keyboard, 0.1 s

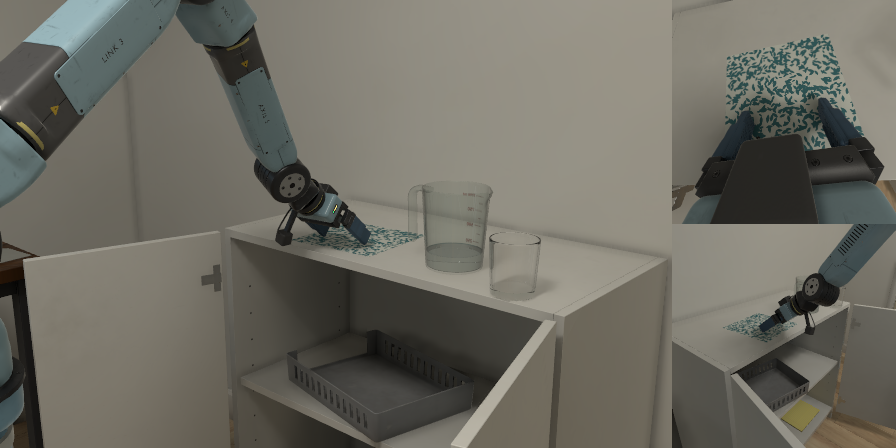R 11 382 1474, 49 64 59, 77 0 -64, 94. Camera 1205, 0 24 97, 100 1 0

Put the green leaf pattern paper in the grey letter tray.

> f2
